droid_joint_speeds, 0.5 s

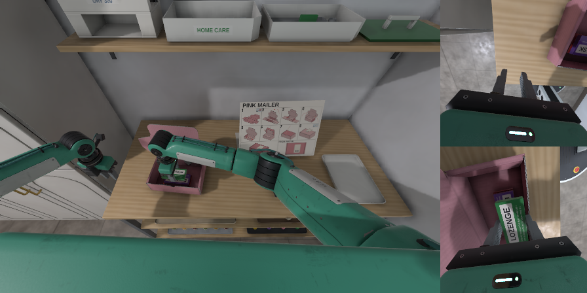R joints 54 -12 -81 69 52 -92 171, 481 218 121, 0 0 -100, -100 6 0, 49. L joints 20 75 -41 110 69 -77 25, 446 472 147, -1 0 -100, -9 -100 0, 28. Torso joints 815. Base. Head 2 52. Camera 130 7 778, 61 2 -79, 4 -100 0

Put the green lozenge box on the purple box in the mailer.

[-0.05, -0.11, -0.02, -0.37, -0.05, 0.20, -0.19, 0.58, 0.00, 0.00, 0.00, 0.00, 0.00, 0.00, 0.00, 0.74, 0.000, 0.000, 0.000, 0.000, 0.00, 0.00]
